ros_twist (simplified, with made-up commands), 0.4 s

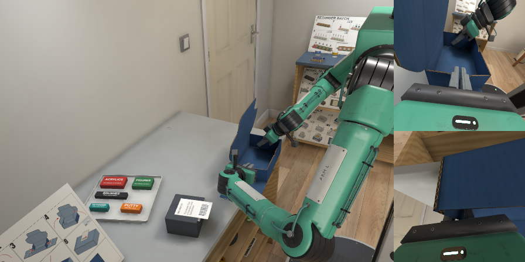R 486 -104 857, 65 -9 -75, 0 99 -12, 18. L 447 116 880, 3 -95 -32, -100 -2 -2, 5. Base. Camera 63 1026 1649, 49 -71 -52, -85 -53 -7

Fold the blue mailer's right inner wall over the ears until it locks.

right_twist: {linear: {x: -0.002, y: -0.003, z: 0.009}, angular: {x: 0.25, y: 0.01, z: 0.09}}
right_gripper: {position: 0.007}
left_twist: {linear: {x: 0.000, y: 0.001, z: 0.000}, angular: {x: 0.00, y: 0.00, z: 0.00}}
left_gripper: {position: 0.008}
cmd_vel: {linear: {x: 0.000, y: 0.000}, angular: {z: 0.002}}
